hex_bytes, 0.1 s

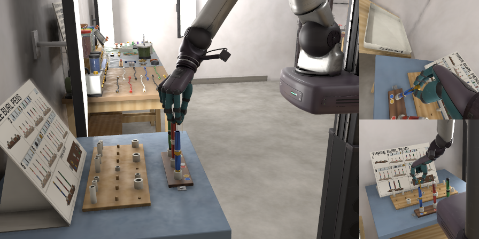R -7 323 967, -4 100 -5, -54 -6 -84, 8, tips 15 36 124, 24 58 125, 7 60 125, -10 42 58, -22 41 52. Base. Camera 514, 0 32 95, 100 1 0

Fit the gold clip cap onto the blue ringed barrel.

7FA800830800800800FFF800800800800800800800800800800800800800800800800800800
